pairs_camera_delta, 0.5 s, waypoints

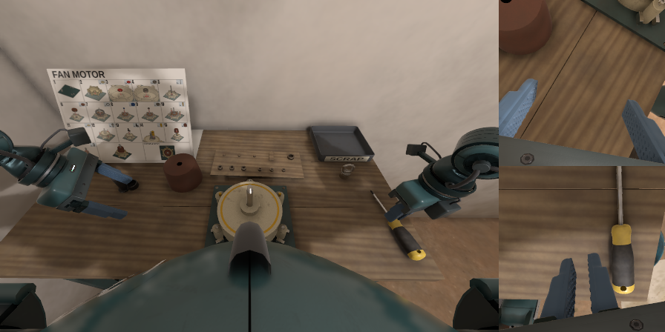R 342 115 432, -3 64 77, 98 -15 16, 14. L -290 67 421, 49 47 74, 30 70 -64, 88. Base. Head 0 49. Camera 491, 0 -66 -75

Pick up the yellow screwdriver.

R: position x=+50 y=+16 z=+24 rotation rx=-2.6 ry=+5.5 rz=+3.5 | L: position x=+0 y=+0 z=+0 | base forward=+0 left=+0 turn_left=+0.0
